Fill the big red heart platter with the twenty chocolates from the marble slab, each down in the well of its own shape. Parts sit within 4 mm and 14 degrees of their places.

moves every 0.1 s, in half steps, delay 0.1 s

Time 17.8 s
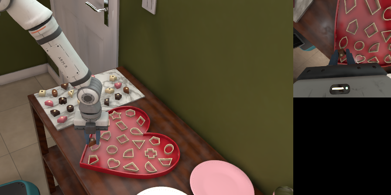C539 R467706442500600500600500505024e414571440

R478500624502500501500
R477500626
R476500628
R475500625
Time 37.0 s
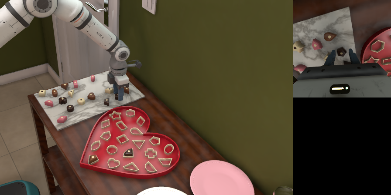C539 R484714517499600500546501411043e424593482

hold
R500498500500500500485
hold
hold
hold
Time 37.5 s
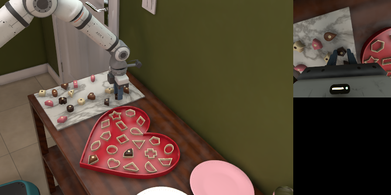C539 R484714517500600500546501411030e424593482

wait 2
R500482500
R502466496
R507454485501496498500
R517458468500494500500
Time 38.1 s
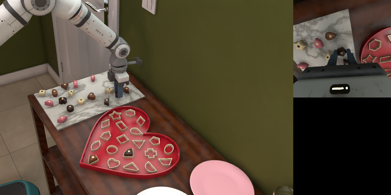C539 R484710516500600500546501411030e423591481

R538468441500488500500
R556480416498482499500
R569490393498478499500
R574496382500476500500
